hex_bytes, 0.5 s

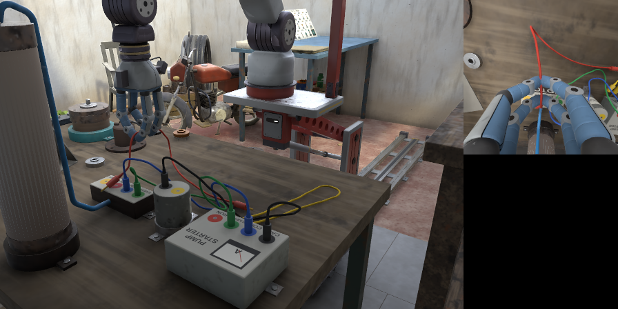R -190 267 792, 0 100 -1, 89 -1 -46, 0, tips 18 -4 146, 18 4 147, -18 4 148, -18 -5 147. Camera 395, 0 38 93, 100 1 0

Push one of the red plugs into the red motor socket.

AAB8978C2800800800FFF800800800800800800800800800800800800
